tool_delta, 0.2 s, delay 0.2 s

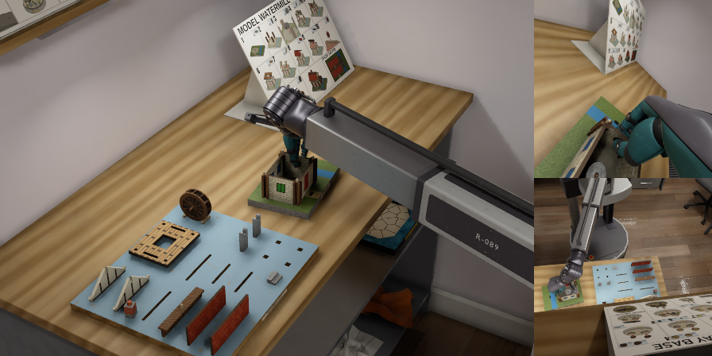R 56 1032 1610, 1 100 0, 41 0 91, 3, tips 14 37 122, 23 55 121, 5 55 123, -8 29 65, -17 31 56. Base. Camera 1954, -1 56 83, 100 2 0

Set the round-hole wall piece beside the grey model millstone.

R500500500500500500507t500496499i500505501m500506500r500500501l501500501 B500500500
